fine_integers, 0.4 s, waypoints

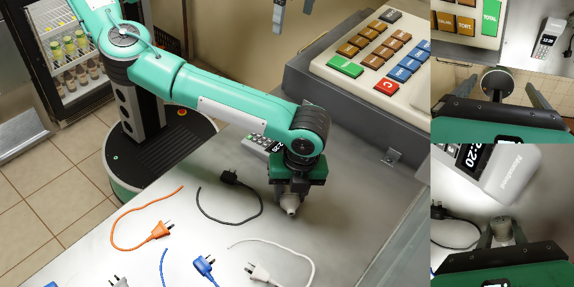R 800 -238 23, -1 0 -100, 74 68 -1, 41. L 575 28 246, 0 0 -100, 0 -100 0, 110. Camera 994 -676 712, -45 48 -75, 72 69 0
80033,-23764,2344,-12600,-28726,102,4109,57499,2843,24614,-31402,-17,23,11000

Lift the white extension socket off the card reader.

78346,-24186,9519,-17475,-26309,1166,149,57508,2804,24610,-31406,-18,5,11000
